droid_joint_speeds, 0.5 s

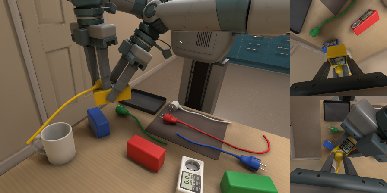R joints 101 22 -94 86 -76 90 -115, 641 -67 203, -6 5 -100, 2 100 5, 36. L joints 99 21 -98 114 -116 66 -113, 622 -53 170, 46 -31 -83, 56 83 0, 60. Torso joints 660. Camera 956 313 434, -72 -50 -49, -59 80 5

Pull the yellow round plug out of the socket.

[0.08, 0.00, 0.00, -0.03, 0.07, 0.04, -0.03, 1.00, 0.00, 0.00, 0.00, 0.00, 0.00, 0.00, 0.00, 0.61, -0.002]
